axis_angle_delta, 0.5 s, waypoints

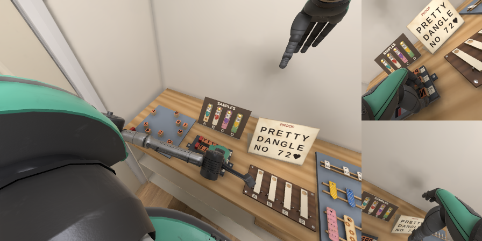R 552 52 1225, 0 0 -100, 100 0 0, 96, tips 15 -12 123, 21 106 124, 4 106 125, -13 107 122, -28 104 102. L 368 86 837, 2 0 -100, -99 -12 -2, 13, tips 15 -26 124, 15 -63 126, 7 -45 63, -10 -42 56, -22 -41 51. Base. Head 37 46. Camera 83 49 1390, 52 42 -74, 60 -80 -3

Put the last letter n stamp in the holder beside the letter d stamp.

right position: 0.0 0.0 0.0
left position: -0.2 0.0 0.8; gripper: 2.6; thumb: 0.0 0.7 0.0; index: -0.1 -1.3 0.0; middle: 0.0 0.2 0.8; ring: 0.0 0.1 0.6; little: 0.0 0.2 0.5
base: 0.0 0.0 0.0
